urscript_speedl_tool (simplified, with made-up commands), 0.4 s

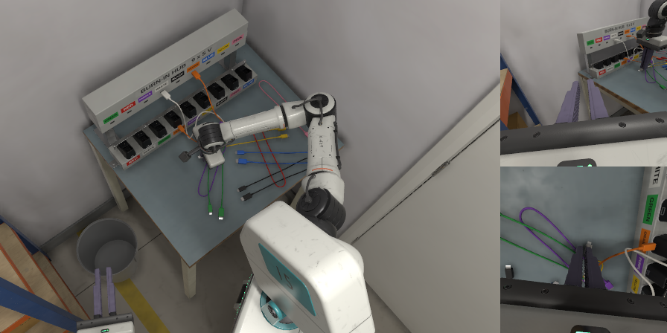R 6 1442 654, -5 98 20, -45 -21 87, 5. L -241 1288 242, -18 17 97, 98 3 18, 16. Base. Camera 2254, 10 91 40, 99 -10 0

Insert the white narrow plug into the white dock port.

right: speedl(in_tool([-0.010, 0.025, 0.007, 0.00, 0.00, 0.00]), a=5)
right: rq_move(214)
left: speedl(in_tool([0.000, 0.000, 0.000, 0.00, 0.00, 0.00]), a=5)
left: rq_move(222)
set_base([0.000, 0.000, 0.000])
